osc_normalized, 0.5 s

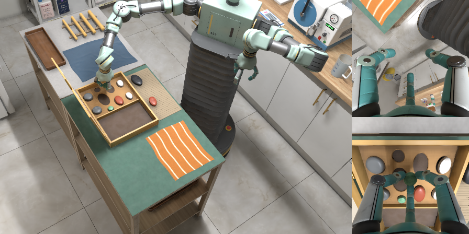R 479 -513 86, -8 -13 -99, -50 86 -7, 26, tips 0 -21 146, 18 10 146, -19 11 146. L 358 192 422, 0 0 -100, -64 -77 0, 73, tips 0 45 146, 39 -22 146, -39 -22 146. Base. Camera 1543 291 1604, -56 -19 -81, -42 90 9

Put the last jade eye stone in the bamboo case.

[0.031, -0.222, -0.037, -0.014, 0.005, -0.001, 0.85, 0.000, 0.007, -0.003, -0.002, -0.003, -0.002, 0.000, -0.007, -0.005, 0.000, -0.002, 0.000, 0.000, 0.000, 0.000, -0.04, 0.000, 0.000, 0.000, 0.000, 0.000, 0.000, 0.000, 0.000, 0.000, 0.000, 0.000, 0.000]
